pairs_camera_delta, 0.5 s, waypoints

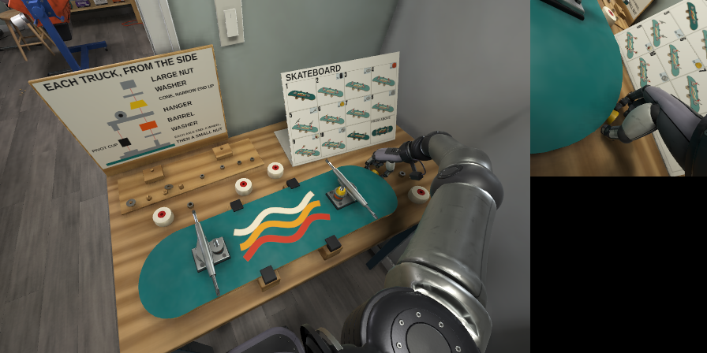R 365 -14 795, -1 62 78, -78 -49 38, 22, tips 13 16 104, 13 63 105, 5 36 63, -8 34 56. Base. Head -25 52. Camera 635, 0 -62 -79

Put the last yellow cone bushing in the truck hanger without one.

position x=+0 y=+0 z=+0 grip=-9 thumb thumb_x=+0 thumb_y=+7 thumb_z=+0 index index_x=+0 index_y=-7 index_z=+0 middle middle_x=+0 middle_y=+0 middle_z=+0 ring ring_x=+0 ring_y=+0 ring_z=+0 | base forward=+0 left=+0 turn_left=+0.0
